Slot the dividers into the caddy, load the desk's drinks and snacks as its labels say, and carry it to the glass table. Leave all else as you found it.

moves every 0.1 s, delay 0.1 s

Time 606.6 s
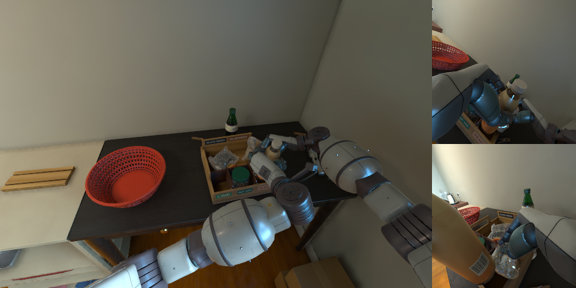C542 R550665406436571469442483580000t519547653i530561655m506569653e613611293 L552634379540544580586511451050t520484653i529413655m505413654e453651286 E508542

hold
hold
hold
hold
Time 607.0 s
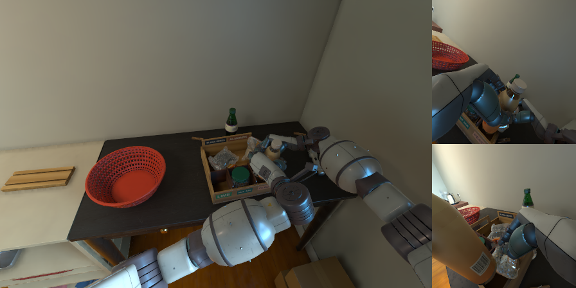C542 R550665406436571469442483580000t519547653i530562655m506569653e613611293 L552634379540544580586511451050t521484653i530412655m506413655e453651286 E508542

hold
hold
hold
hold
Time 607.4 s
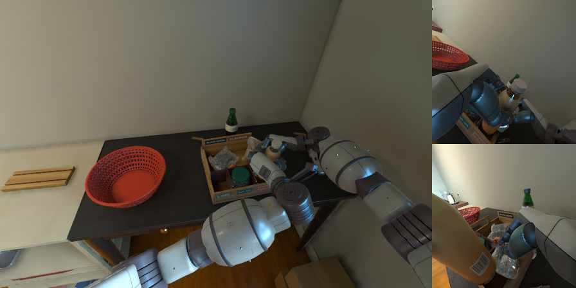C542 R550665406436571469442483580000t519547653i530561655m506569653e613611293 L552634379540544580586511451050t521484653i530412655m506413655e453651286 E508542

hold
hold
hold
hold
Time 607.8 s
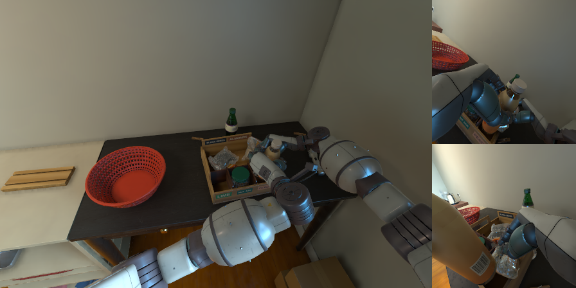C542 R550665406436571469442483580000t519547653i530561655m506569653e613611293 L552634379540544580586511451050t521484653i530412655m506413655e453651286 E508542

hold
hold
hold
hold
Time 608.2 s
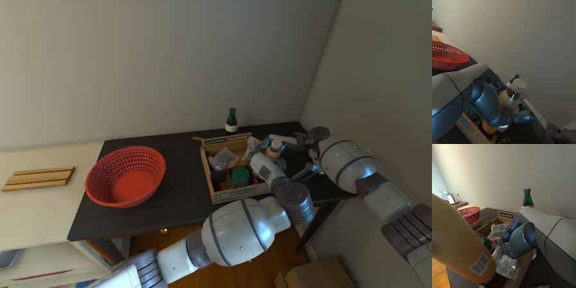C542 R550665406436571469442483580000t519547653i530561655m506569653e613611294 L552634379540544580586511451050t521484653i530412655m506413655e453651286 E508542

hold
hold
hold
hold
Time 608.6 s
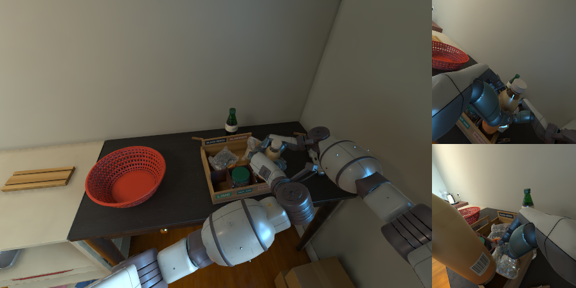C542 R550665406436571469442483580000t518547653i530561655m506569653e613611293 L552634379540544580586511451050t521484653i530412655m506413655e453651286 E508542

hold
hold
hold
hold
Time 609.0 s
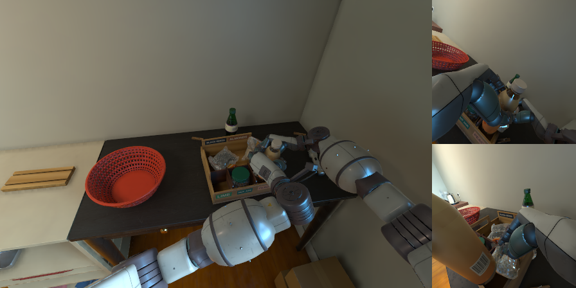C542 R550665406436571469442483580000t518547653i530561655m506569653e613611293 L552634379540544580586511451050t521484653i530412655m506413655e453651286 E508542

hold
hold
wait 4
L500502501
L500506503t503477496i500515496m500506498
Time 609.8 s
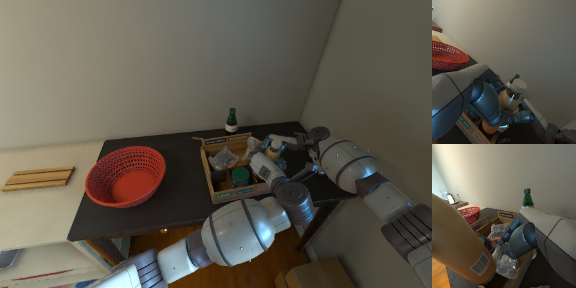C542 R550665406436571469442483580000t519547653i530562655m506569653e613611294 L552634379540544580586511451050t521484653i530412655m506413655e453651286 E508542

L500508503501499499500t503475496i500516496
L500507503
L500507503500500500500
L500508504
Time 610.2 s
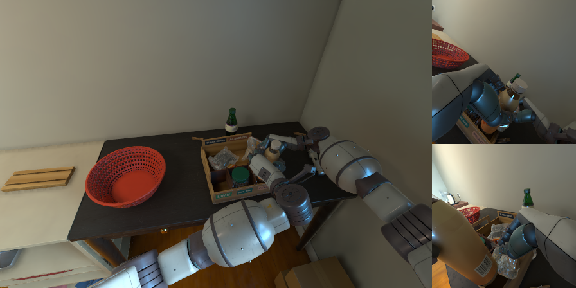C542 R550665406436571469442483580000t519547653i530562655m506569653e613611294 L552637380540543581587510452049t521483653i530413655m506414654e453652285 E508542

L500508504499500500500
L499507504
L499506505498500499500
L499506505e498499503
